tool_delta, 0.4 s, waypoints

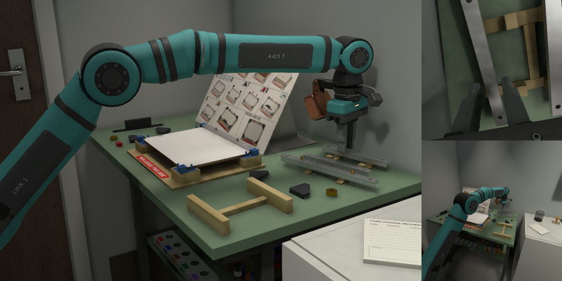R 314 417 1163, 0 100 0, -73 0 -69, 25. Base. Camera 1258, -1 32 95, 100 5 0

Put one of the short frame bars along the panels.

R500499508 B500500500
